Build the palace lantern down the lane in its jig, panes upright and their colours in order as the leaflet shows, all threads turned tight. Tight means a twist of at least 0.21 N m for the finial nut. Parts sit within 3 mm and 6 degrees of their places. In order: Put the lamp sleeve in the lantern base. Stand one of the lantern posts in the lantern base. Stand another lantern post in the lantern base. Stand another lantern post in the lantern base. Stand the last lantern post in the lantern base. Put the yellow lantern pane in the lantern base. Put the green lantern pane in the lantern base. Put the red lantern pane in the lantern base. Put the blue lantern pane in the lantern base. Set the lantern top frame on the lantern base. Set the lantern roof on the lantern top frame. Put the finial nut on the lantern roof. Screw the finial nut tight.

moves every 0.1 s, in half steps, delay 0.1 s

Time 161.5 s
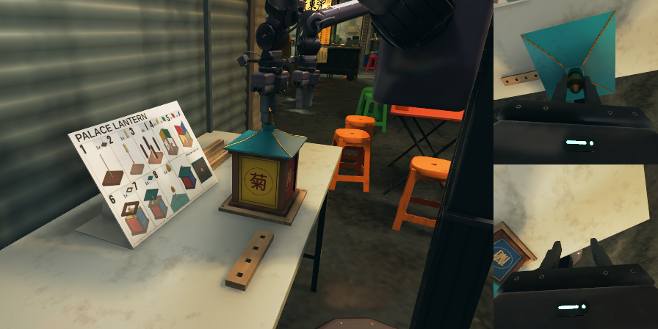C522 R557568567500600500570500572052e627474571 L518560483500600500578500563027e514443421

L501500496500610500500e499502504
L501500496500610500500e493506502
L502500494500608500500e497504503
L502500494499608502500e502500507
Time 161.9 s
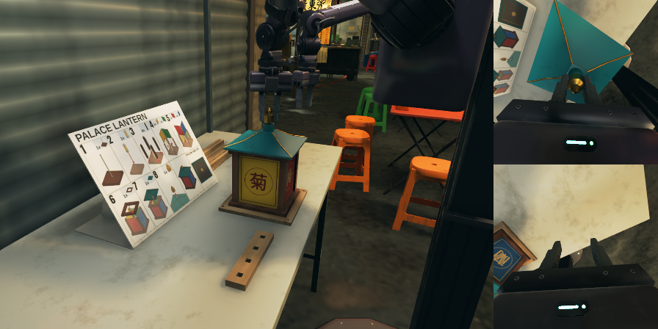C522 R557568567500600500570500572052e627474571 L519560483500600501599500484027e515443421

L502500494500608500500e502502505
L502500494500610500500e499504504
L502500494499610502500e502502507
L502500494500608500500e498504506
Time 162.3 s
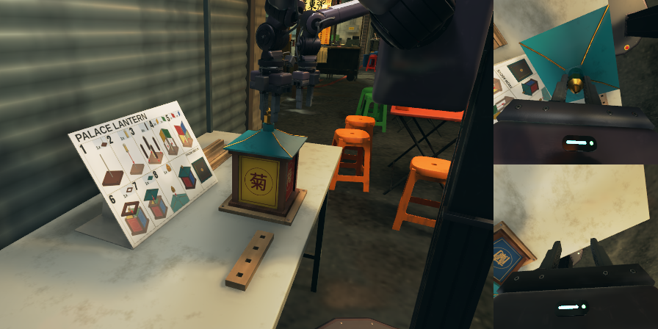C522 R557568567500600500570500572052e627474571 L519560483500600500553500415027e515442421

L502500494500608500500
L501500496499602502500
L501500496500562500500
L501500496500522500500
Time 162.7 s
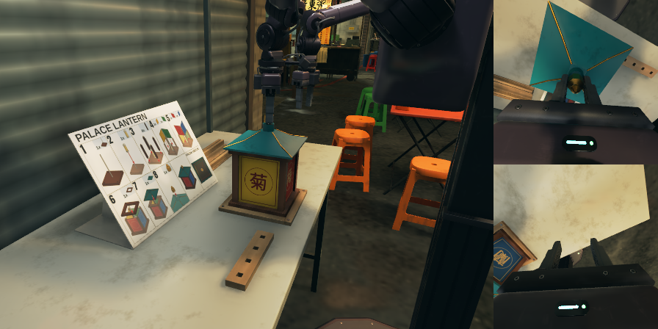C522 R557568567500600500570500572052e627474571 L519560482500600500488500401027e517440423

hold
hold
L501500496500498500511
hold
L501500496500500500500
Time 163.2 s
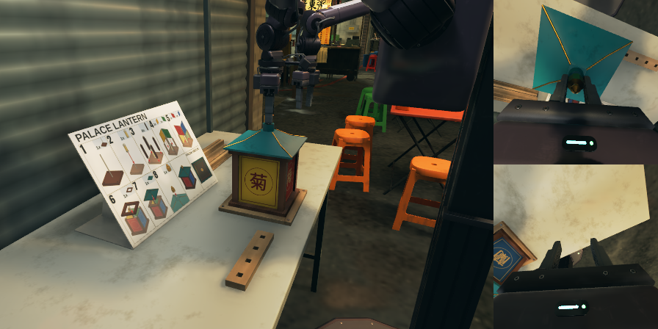C522 R557568567500600500570500572052e627474571 L519560482500600500486500401027e518440423

hold
L501500498502492501500
L501500498502452501500
L499498497500412500500
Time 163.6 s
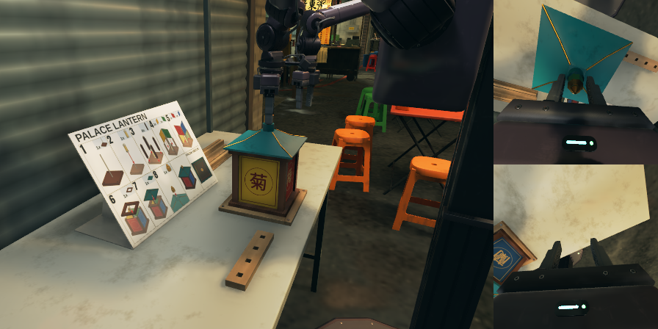C522 R557568567500600500570500572052e627474571 L519560482500600500494500400038e516441422

L498498499500394500500
L501500498500390500500
L501498496500390500500
L501498498502392501500
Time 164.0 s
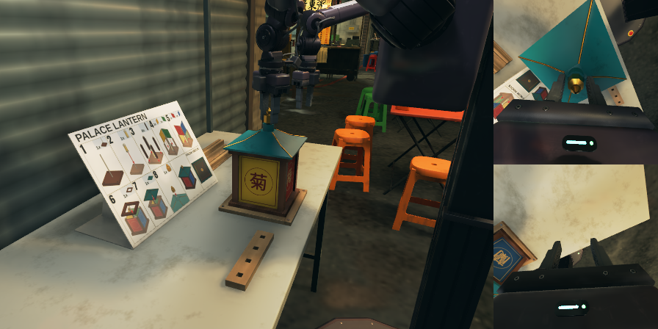C522 R557568567500600500570500572052e627474571 L519560483500600500568500427038e510447420

L501500498502392501500
L499500496500390500500e482524496
L499498496500392500500
L501498498500392500500
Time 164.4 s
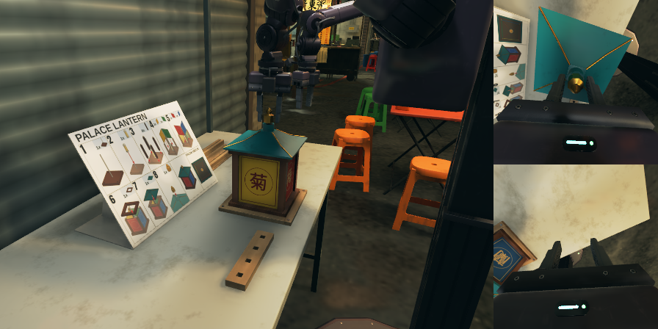C522 R557568567500600500570500572052e627474571 L518560482500600500600500502038e506453418

L501498498500390500500
L501500496500390500500e486524497
L501500496502390501500
L501500496502392501500
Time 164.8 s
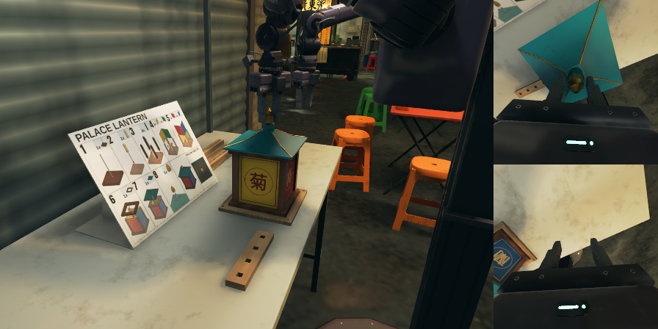C522 R557568567500600500570500572052e627474571 L518560482500600500564500576038e502459416

L501498496500392500500e489522500
L501498496500392500500
L501500496500390500500
L501500496501390498500e494516500
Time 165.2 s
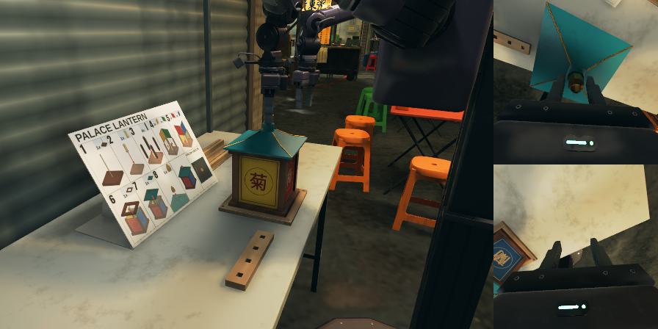C522 R557568567500600500570500572052e627474571 L518560482499600500486500599038e499465415

L501500498501392498500e501496503
L501498496500392500500
L503498497500392500500e501502504
L501500498500390500500e503496503
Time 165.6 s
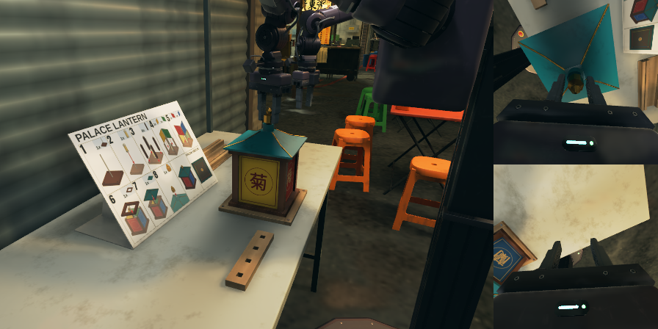C522 R557568567500600500570500572052e627474571 L519560482500600500417500555038e499465415

L501498498500390500500
L501498498502392501500e501500503
L499500496500392500500
L501498496500398500462e495512502
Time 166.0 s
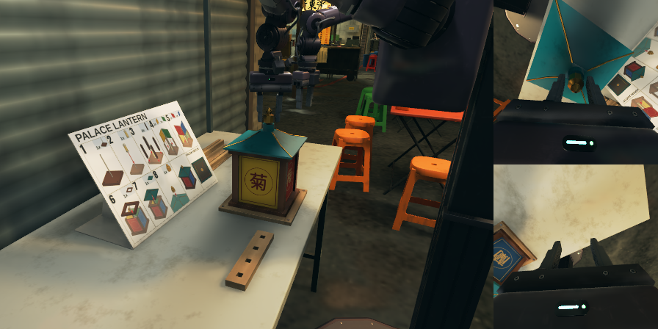C522 R557568567500600500570500572052e627474571 L518560482499600500403499474038e499465415

L501500496500438500500
L501500496500480500500
hold
hold
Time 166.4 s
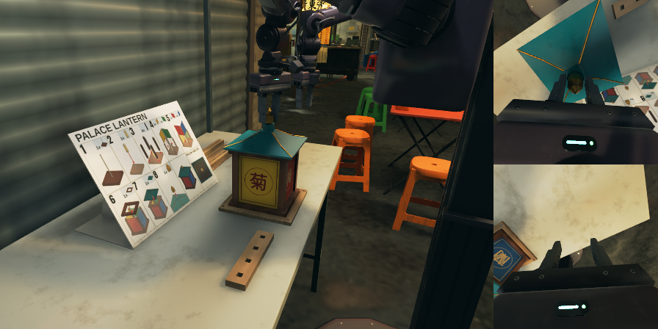C522 R557568567500600500570500572052e627474571 L519560482500600500420500440027e499467415

hold
L501498496502508501500
L501498496500546500500
L501498496500588500500e509480505
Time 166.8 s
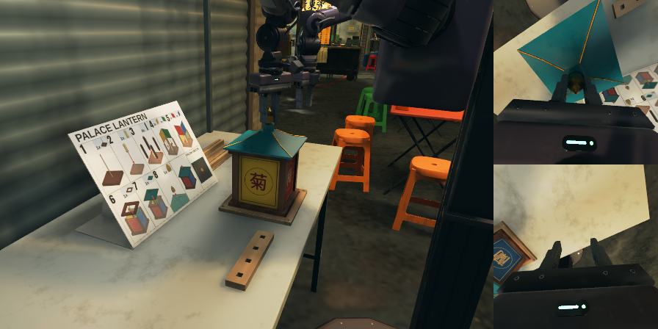C522 R557568567500600500570500572052e627474571 L519560482500600500416500446027e499466415

L501498496500606500500
L501498496500608500500
L501498496500610500500e512474507
L501498496500610500500
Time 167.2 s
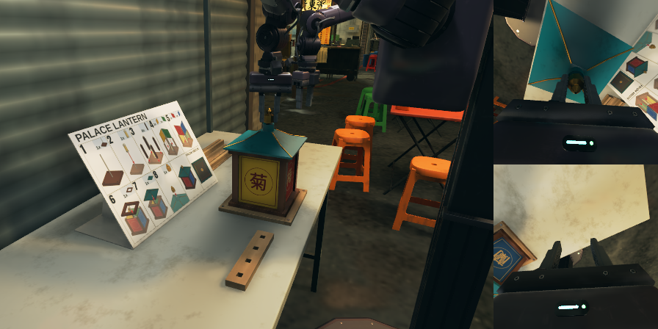C522 R557568567500600500570500572052e627474571 L518560482500600500403500523027e501460416

L501498496500610500500
L501498496499608502500e517474511
L501498496499608502500
L501498496500610500500
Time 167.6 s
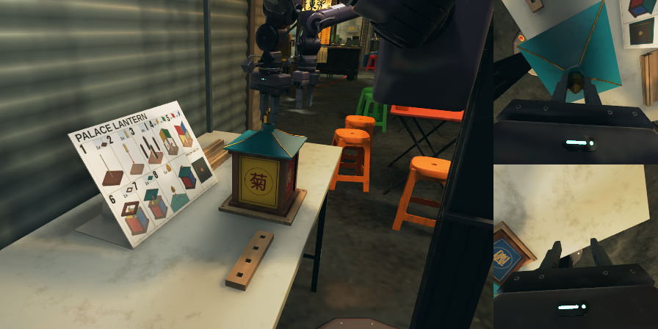C522 R557568567500600500570500572052e627474571 L518560482500600500453500588027e504455417

L501498496500610500500e519474511
L501498496499610502500
L501498496499610502500
L501498496500610500500e523476513
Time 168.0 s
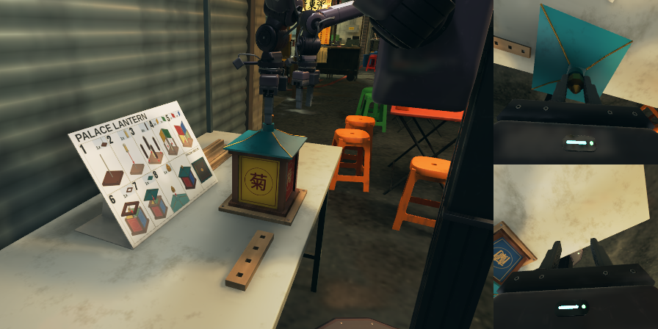C522 R557568567500600500570500572052e627474571 L518560483500600500535500594027e508449419

L501498496500608500500
L501498496499608502500
L501498496499610502500
L501498496499610502500e513488511
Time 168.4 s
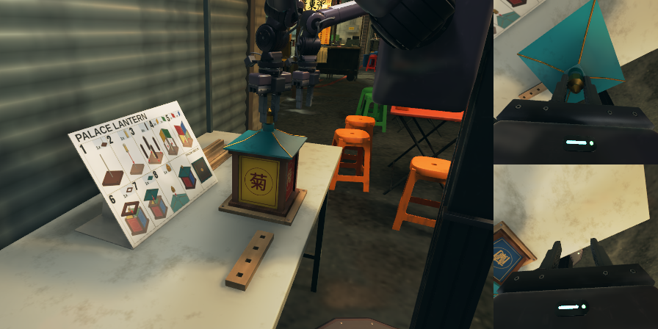C522 R557568567500600500570500572052e627474571 L518560483500600500593500536027e514444421

L501498496499608502500
L501498496499608502500e502498505
L499498496499610502500e496506501
L499498496499610502500e499502504
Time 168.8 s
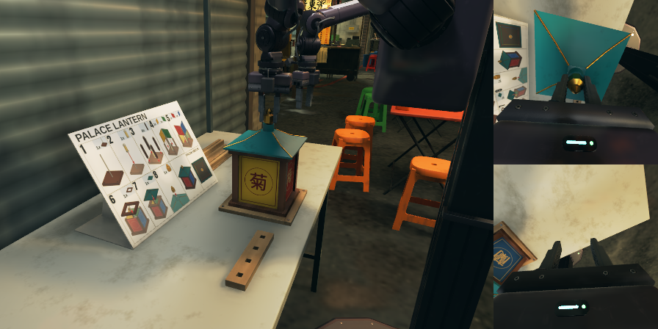C522 R557568567500600500570500572052e627474571 L519560483500600500589500454027e514443421

L499498496501608503500e499502504
L499498496502608501500e502498505
L499498496502610501500e499502502
L499498496501602503500
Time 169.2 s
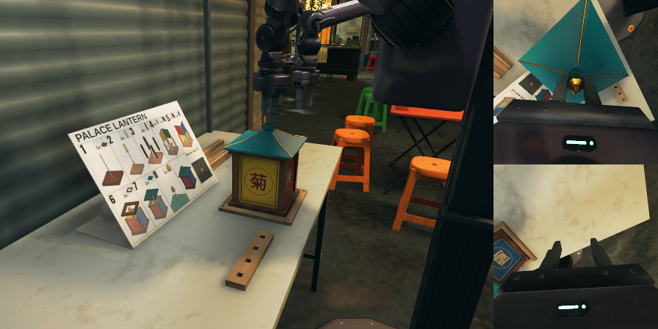C522 R557568567500600500570500572052e627474571 L519560483500600500524500403027e514443422

L499498496502562501500
hold
hold
L501498496502500501500
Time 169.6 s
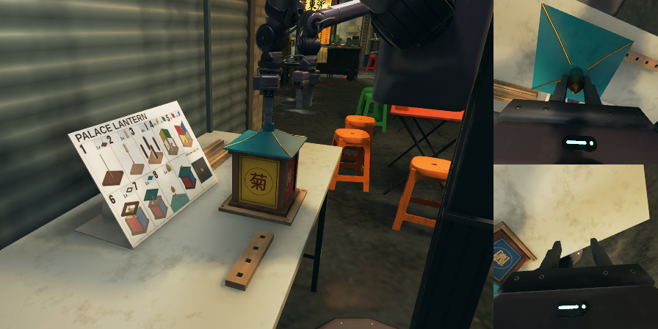C522 R557568567500600500570500572052e627474571 L519560482500600500486500401027e516442422

L499498496502500501511
hold
hold
hold
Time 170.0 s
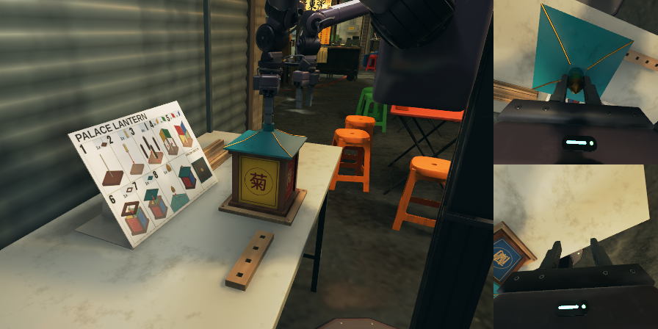C522 R557568567500600500570500572052e627474571 L518560482500600500486500401037e516442422

L501498498500492500500
L503500499500452500500
L503500499500410500500
L501498498500394500500
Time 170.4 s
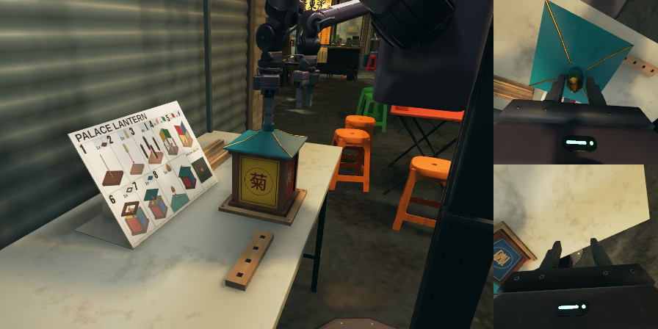C522 R557568567500600500570500572052e627474571 L519560482500600500512500401038e513444421

L501498498502392501500
L501500496502392501500
L501500496500390500500
L501498496500390500500
